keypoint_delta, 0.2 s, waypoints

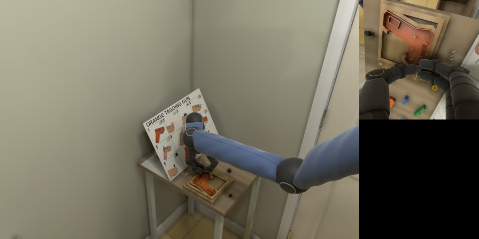R 105 1023 1094, 17 98 -12, -88 21 43, 3, tips 0 -15 159, 15 9 160, -15 12 161. Base. Camera 1056, 0 56 83, 100 1 0

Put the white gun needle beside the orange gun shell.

R507499494482505511490501508t500502498i500500500m500497498
